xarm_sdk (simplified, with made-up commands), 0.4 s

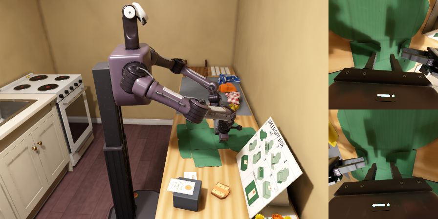R 535 37 36, 0 54 -84, 1 -84 -54, 39. L 535 136 35, 1 -54 -84, 0 -84 54, 39. Base. Camera 215 -1198 870, -1 89 -45, 100 -1 -4
right.set_servo_cartesian([535.3, 37.1, 35.5, -147.2, -0.2, 0.5])
right.set_gripper_position(303)
left.set_servo_cartesian([534.8, 135.6, 35.4, 147.3, -0.3, 0.3])
left.set_gripper_position(303)
base.move(0.0, 0.0, 0.0)

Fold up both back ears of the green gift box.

right.set_servo_cartesian([536.1, 32.3, 44.5, -150.3, 0.0, 0.5])
right.set_gripper_position(306)
left.set_servo_cartesian([535.6, 141.6, 44.3, 150.3, -0.2, 0.2])
left.set_gripper_position(308)
base.move(0.1, 0.0, 0.0)
